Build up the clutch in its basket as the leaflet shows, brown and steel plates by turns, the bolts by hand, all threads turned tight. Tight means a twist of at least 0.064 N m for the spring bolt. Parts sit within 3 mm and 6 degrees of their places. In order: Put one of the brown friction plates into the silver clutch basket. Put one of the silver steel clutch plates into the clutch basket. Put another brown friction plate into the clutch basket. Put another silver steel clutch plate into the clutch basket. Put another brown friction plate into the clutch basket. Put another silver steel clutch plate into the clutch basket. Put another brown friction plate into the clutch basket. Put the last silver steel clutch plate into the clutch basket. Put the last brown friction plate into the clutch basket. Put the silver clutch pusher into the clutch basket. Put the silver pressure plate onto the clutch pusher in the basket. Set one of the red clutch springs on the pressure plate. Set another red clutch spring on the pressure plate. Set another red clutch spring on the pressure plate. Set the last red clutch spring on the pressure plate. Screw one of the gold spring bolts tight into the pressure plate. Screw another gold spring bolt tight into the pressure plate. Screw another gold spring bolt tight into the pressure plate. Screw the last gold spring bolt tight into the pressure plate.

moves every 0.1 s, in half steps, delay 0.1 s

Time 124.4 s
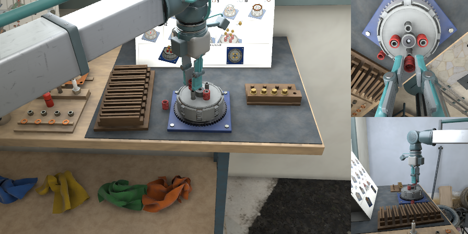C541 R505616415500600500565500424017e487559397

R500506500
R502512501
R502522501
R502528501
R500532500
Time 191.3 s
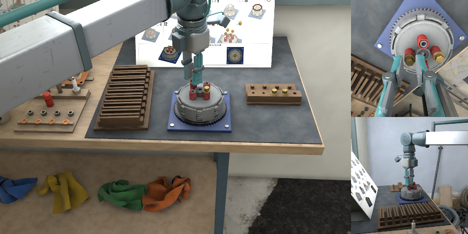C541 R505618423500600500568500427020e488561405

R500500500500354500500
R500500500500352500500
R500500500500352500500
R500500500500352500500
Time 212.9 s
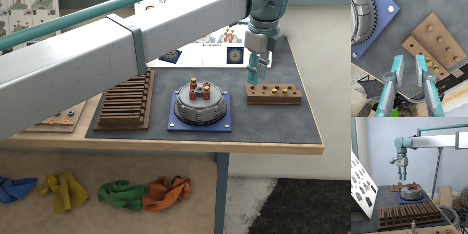C541 R548622426500600500572500570020e529565410

R553526504501472498500
R531518501
hold
hold
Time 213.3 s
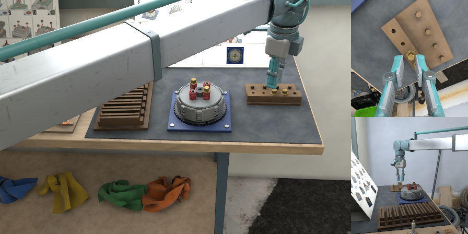C541 R558626427500600500558500582020e539569411

hold
R499512502497496501500
R499524502497492501500
R499530502
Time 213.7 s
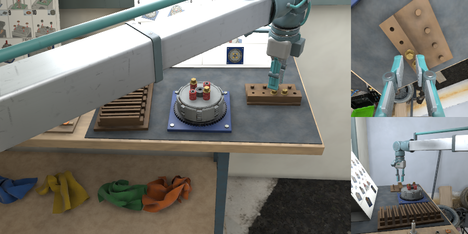C541 R559627427500600500556500583020e539569411

R500526500
R500518500
R500512500
R500508500
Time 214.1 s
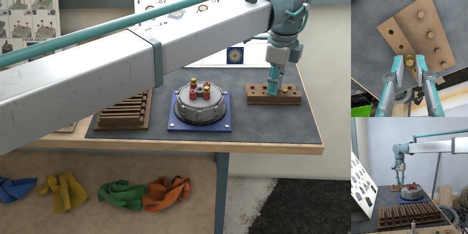C541 R559632427500600499554500584020e539573412

hold
R500502500500500500480
hold
hold
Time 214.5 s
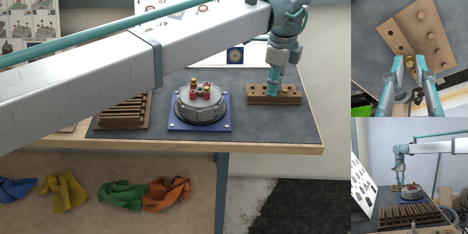C541 R559632427500600499554500584020e539574412

hold
hold
hold
hold
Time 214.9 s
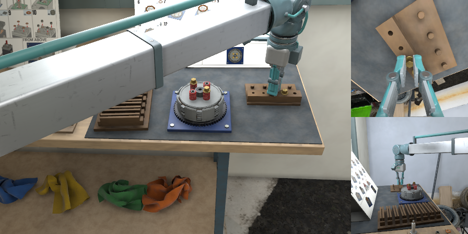C541 R559632427500600499554500584011e539574412

hold
R500480500500494500500
R500462500500488500500
R497456501500476500500
R491466499500464500500
R481478499500454500500
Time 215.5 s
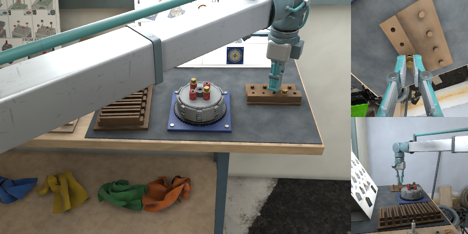C541 R559628427500600499549500587011e539570412

R472484498500450500500
R459482497500450500500
R446480495500450500500
R430476494501450503500
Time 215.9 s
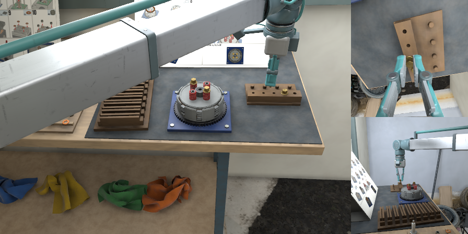C541 R555625427501600499524500597011e535567412

R416472492501450503500
R403468491499450502500
R394468489500450500500
R391468487500450500500
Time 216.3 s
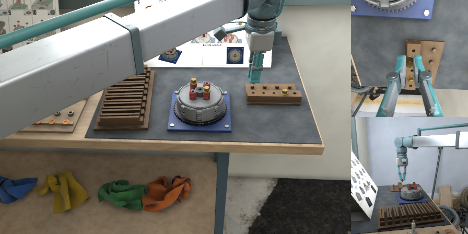C541 R542620426500600500496500600011e523563410

R390472489500450500500
R398476490500450500500
R410480491500454500500
R431490492501462503500
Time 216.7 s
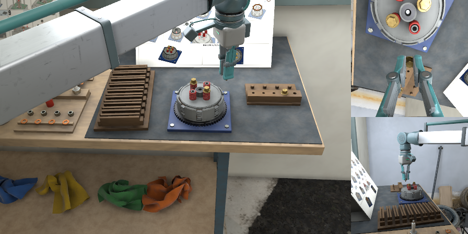C541 R524615424500600500467501595011e506559407

R451500494501472503500
R473504497
R488504499500492500500
hold
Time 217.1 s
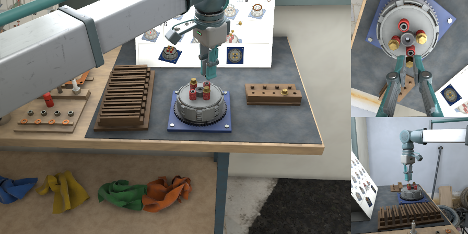C541 R514614423500600500450500587011e497558405

hold
R500500500
hold
R498502499
R497506501
R497512501
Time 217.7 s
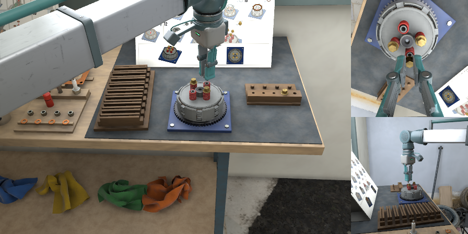C541 R514615423500600500449500586011e497558405

R499514502
R500516500
R500514500
R500510500
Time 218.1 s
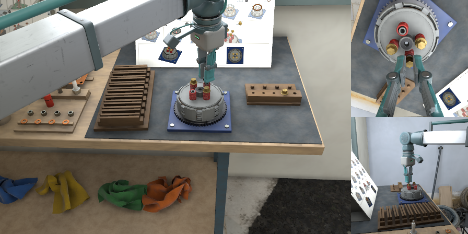C541 R514617423500600500449500586011e496560405

hold
hold
R499502502500546500500
R499502502500592500500
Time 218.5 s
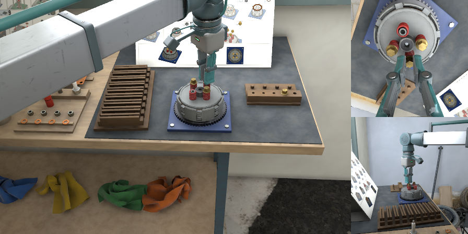C541 R514618423500600500450500587011e496561405

R499502502500630500500
R499502502500642500500
R500502500500646500500
R500502500500648500500
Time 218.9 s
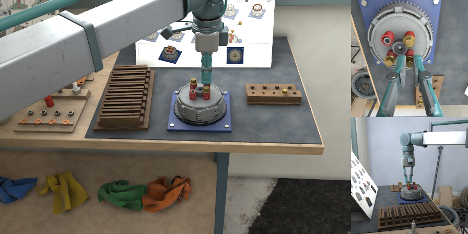C541 R514618423500600500517500599011e496561405

R500502500500648500500
R500502500498646499500
R500502500498646499500
R500500500498646499500
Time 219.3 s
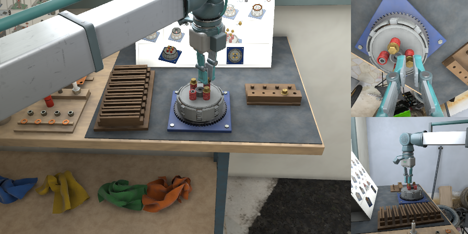C541 R514618423500600500584500554011e496561405

R500500500500648500500
R498500499500648500500
R498500499500648500500
R498500499500646500500
